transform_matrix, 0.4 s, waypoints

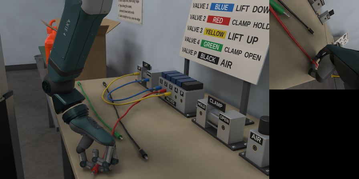R 310 -179 -1, -6 -35 -94, 99 -17 0, 1, tips 18 35 105, 18 57 108, 7 44 67. Base. Camera 444 -746 406, -7 95 -32, 100 8 1
matrix: 0.156 0.986 -0.061 0.310 0.923 -0.167 -0.347 -0.179 -0.353 -0.002 -0.936 -0.001; gripper: 0.001; thumb: 0.018 0.035 0.105; index: 0.018 0.057 0.108; middle: 0.007 0.044 0.067
base: 0.000 0.000 0.000

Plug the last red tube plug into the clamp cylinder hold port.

matrix: -0.029 0.998 -0.062 0.326 0.916 0.002 -0.402 -0.164 -0.401 -0.069 -0.913 0.050; gripper: 0.000; thumb: 0.019 0.043 0.101; index: 0.021 0.047 0.101; middle: 0.007 0.044 0.063
